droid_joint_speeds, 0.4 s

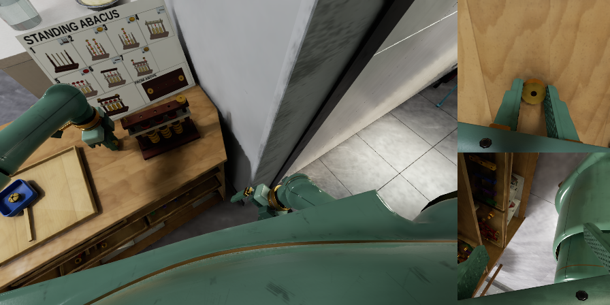R joints -15 29 -27 116 60 -70 85, 238 -107 677, 9 56 -82, -63 -61 -48, 110. L joints 59 35 -63 70 90 -97 -29, 548 281 758, 0 0 -100, 100 3 0, 25. Torso joints 307. Camera 139 -16 1322, 44 -11 -89, -25 -97 0

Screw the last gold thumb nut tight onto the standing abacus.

[0.00, 0.00, 0.00, 0.00, 0.00, 0.00, 0.00, 0.00, 0.09, 0.09, 0.00, 0.22, 0.16, -0.20, 0.49, 1.00, 0.000]
